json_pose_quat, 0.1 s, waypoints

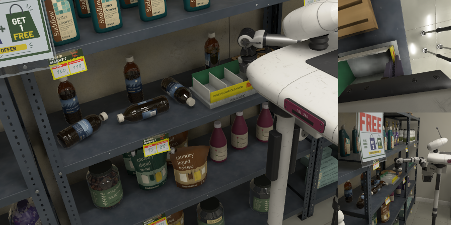R 638 -129 1038, 1 -17 -99, -100 0 -1, 3. Base. Camera -581 787 1881, 78 -32 -54, -44 -89 -10
{"arm": {"position": [0.638, -0.129, 1.038], "rotation": [0.056, 0.703, -0.706, 0.062], "gripper": 0.003}, "base": [0.000, 0.000, 0.000]}

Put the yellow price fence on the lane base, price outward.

{"arm": {"position": [0.638, -0.129, 1.030], "rotation": [0.054, 0.702, -0.707, 0.061], "gripper": 0.000}}
